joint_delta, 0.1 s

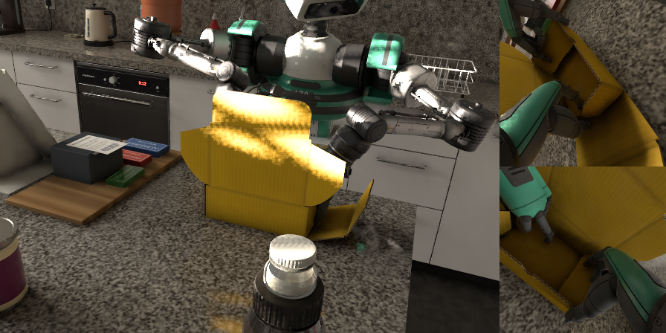R joints 112 40 -103 112 67 -63 71, 512 -41 60, -5 8 -100, 98 19 -3, 63, tips 14 -8 123, 16 96 126, 6 43 74, -10 41 66, -28 83 109. L joints 78 47 -66 93 91 -72 -53, 548 145 23, 23 15 -96, -2 99 15, 30, tips 16 -36 124, 21 -49 119, 3 -114 123, -10 -42 66, -21 -39 60. Torso joints 228. Base. Camera 1342 289 474, -86 -31 -40, -36 93 5

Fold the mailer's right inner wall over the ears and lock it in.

R522426475460507419511485t501506501i499498500m500500500r500500500l500500500 L501485486480491488497485t502489496i499503499m505497500r500501501l500500500 T498 B500500500
